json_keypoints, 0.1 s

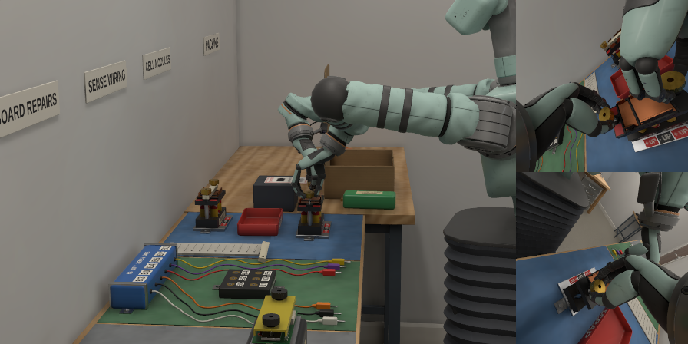R 544 -12 107, 0 1 -100, -61 79 1, 17, tips 13 25 104, 20 56 105, 5 54 104. L 517 89 109, 1 0 -100, -86 -52 0, 18, tips 12 -25 104, 20 -55 105, 5 -55 105. Base. Camera -158 1972 588, 39 -90 -21, -92 -39 -2
{"right": {"points": [544.9, -13.7, 227.3, 555.8, -27.3, 107.1, 533.0, 2.4, 107.5], "thumb": [12.5, 24.9, 104.0], "index": [20.2, 55.6, 104.9], "middle": [5.0, 54.3, 104.4]}, "left": {"points": [515.9, 89.1, 228.9, 500.6, 78.8, 108.9, 532.7, 98.2, 109.0], "thumb": [12.0, -24.9, 104.0], "index": [20.3, -55.1, 105.1], "middle": [5.0, -54.9, 104.6]}, "base": [0.0, 0.0, 0.000]}

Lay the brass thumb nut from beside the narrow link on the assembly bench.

{"right": {"points": [544.7, -13.3, 229.9, 551.3, -21.9, 109.8, 537.7, -3.9, 109.9], "thumb": [13.6, 33.5, 101.5], "index": [19.2, 50.4, 102.9], "middle": [5.0, 51.8, 102.9]}, "left": {"points": [517.0, 89.5, 231.0, 507.0, 83.0, 111.1, 526.6, 94.9, 111.0], "thumb": [13.5, -29.8, 103.5], "index": [19.3, -53.0, 105.0], "middle": [5.9, -54.9, 104.6]}, "base": [0.1, 0.0, 0.000]}
